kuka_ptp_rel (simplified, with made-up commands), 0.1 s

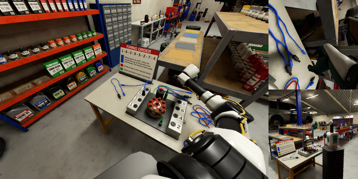R joints 4 68 78 26 -76 32, 338 -747 145, -39 -29 -87, 67 -74 -6, 20, tips 15 22 124, 15 72 125, 6 43 74, -10 40 66, -21 39 59. Torso joints 365. Base. Head -30 42. Camera 73 -48 651, 63 -37 -69, -50 -87 1

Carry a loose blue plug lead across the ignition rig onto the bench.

PTP_REL {A1 0.90, A2 -0.70, A3 -0.44, A4 -0.70, A5 -0.27, A6 -0.72}
GRIP(20.6)
SET_base({forward 11.9, left -2.4, turn_left -0.13})
